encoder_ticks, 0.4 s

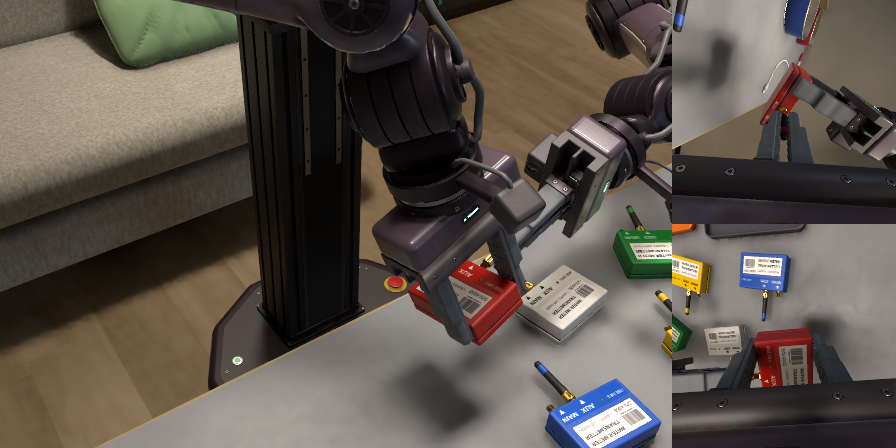R joints 101 60 -102 108 -64 6 134, 514 -204 130, 22 29 -93, 12 -95 -27, 54. L joints 29 18 -40 97 -52 -3 137, 475 -143 135, 12 -95 -27, 24 -24 94, 7. Torso joints 688. Camera 809 -541 570, -64 42 -64, 55 84 0
3197,2734,885,3280,1319,2114,3574,54,2380,2255,1597,3146,1458,2011,3606,7,688

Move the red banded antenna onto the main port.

3198,2734,885,3280,1318,2115,3575,45,2377,2262,1599,3155,1459,2012,3620,0,688
